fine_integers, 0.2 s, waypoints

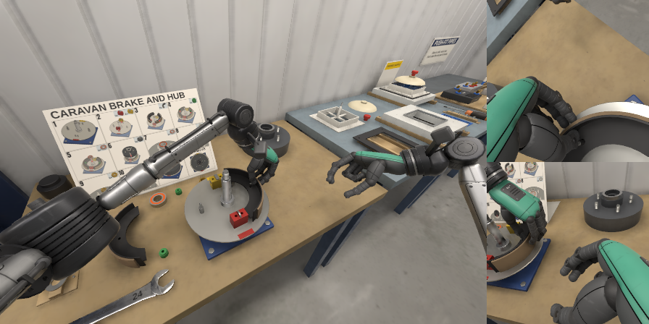R 435 -307 150, -21 68 -70, 96 28 -1, 39, tips 15 20 124, 23 74 126, 6 73 125, -10 40 66, -22 39 60. L 520 -116 105, -4 20 -98, -24 95 21, 9, tips 15 -36 122, 20 -60 125, 5 -60 125, -12 -55 121, -28 -58 109. Base. Head -8 32. Camera 151 -14 490, 76 -12 -64, -14 -99 2
43523,-30653,14972,-14616,-19450,-6024,3855,1512,1991,12436,2340,7366,12580,647,7328,12535,-977,4007,6595,-2155,3922,5966,51978,-11645,10496,3818,-30845,-3227,909,1469,-3576,12237,2007,-5960,12467,510,-6010,12545,-1212,-5537,12122,-2752,-5842,10945,0,0,0,-1455,5545

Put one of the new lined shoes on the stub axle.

43501,-30541,15054,-14659,-19501,-5965,3821,1478,1937,12439,2435,7294,12577,644,7298,12534,-983,4102,6497,-2141,3895,5919,52279,-11654,13318,3825,-30853,-3225,1983,1410,-2393,12470,2008,-6229,12514,509,-6365,12544,-1211,-6042,12121,-2748,-6347,10944,25,45,-11,-1455,5545
